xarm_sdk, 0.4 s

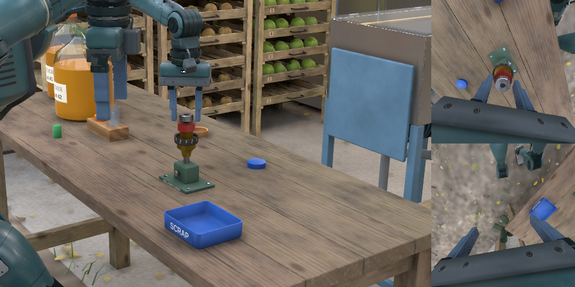R 353 -184 327, 1 0 -100, 0 100 0, 110. L 407 302 166, 1 0 -100, -100 0 -1, 43. Base. Camera 606 -1254 622, -8 95 -32, 100 9 1
right.set_servo_cartesian([353.3, -184.0, 327.4, 179.8, 0.3, 179.9])
right.set_gripper_position(850)
left.set_servo_cartesian([407.0, 302.5, 166.0, -179.6, -0.1, -89.7])
left.set_gripper_position(335)
base.move(0.0, 0.0, 0.0)

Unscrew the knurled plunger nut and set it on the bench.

right.set_servo_cartesian([353.2, -183.9, 327.4, 179.8, 0.3, 179.9])
left.set_servo_cartesian([406.1, 303.0, 165.3, -179.7, 0.0, -141.1])
base.move(-0.2, -0.1, 0.0)
